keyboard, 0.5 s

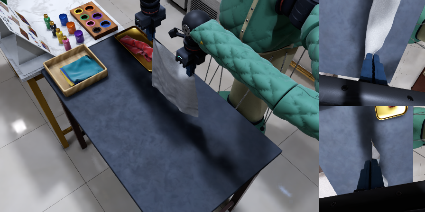R -32 783 902, 0 100 0, 79 0 62, 2. L 113 782 714, 0 100 0, 80 0 61, 2. Base. Camera 1104, 0 81 58, 100 0 0

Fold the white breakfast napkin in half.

R> d1 w2 x1 L> w1 x1
